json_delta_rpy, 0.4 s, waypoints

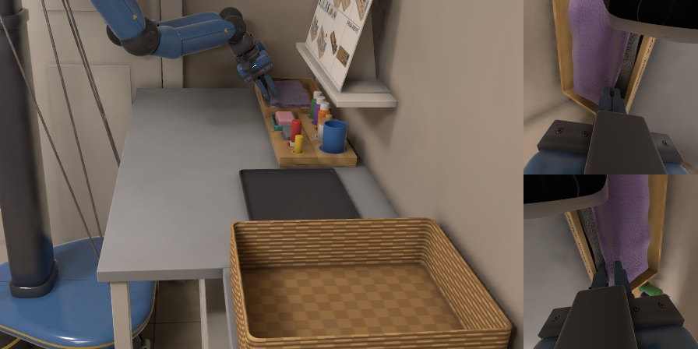R 597 119 56, 53 0 -85, 85 0 53, 16. L 596 254 55, 53 0 -85, -85 0 -53, 5. Base. Camera 370 -1665 624, 11 90 -42, 99 -10 4

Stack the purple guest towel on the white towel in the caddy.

{"right": {"position": {"x": -1.1, "y": 0.0, "z": 3.2}, "rotation": {"roll": -0.1, "pitch": 0.6, "yaw": 0.1}}, "left": {"position": {"x": -0.9, "y": 0.0, "z": 3.0}, "rotation": {"roll": -0.4, "pitch": 0.4, "yaw": 0.1}, "grip": 0.17}, "base": {"forward": 0.0, "left": -0.5, "turn_left": 0.0}}
